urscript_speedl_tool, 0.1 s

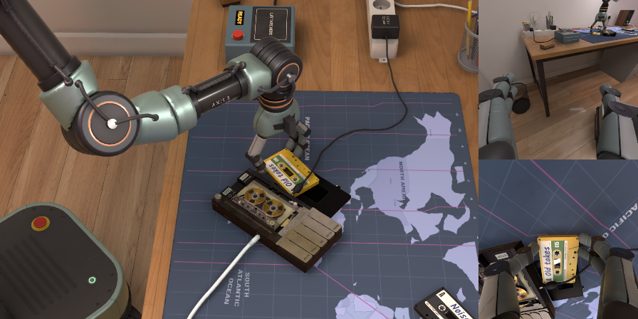R 28 1114 996, 2 100 1, 80 -2 60, 59, tips 0 -38 145, 12 38 146, -12 38 146. L -471 1059 1667, 84 28 -46, -49 4 -87, 126, tips 0 75 145, 12 -74 147, -12 -74 147. Camera 1137, -3 75 67, 100 4 0

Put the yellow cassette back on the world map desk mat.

speedl(in_tool([0.063, -0.004, 0.000, 0.00, 0.00, 0.00]), a=5) # right
rq_move(166) # right
set_thumb([0.000, 0.000, 0.000]) # right
set_index([0.000, 0.000, 0.000]) # right
set_middle([0.000, 0.000, 0.000]) # right
speedl(in_tool([0.000, 0.000, 0.000, 0.00, 0.00, 0.00]), a=5) # left
rq_move(0) # left
set_thumb([0.000, 0.000, 0.000]) # left
set_index([0.000, 0.000, 0.000]) # left
set_middle([0.000, 0.000, 0.000]) # left
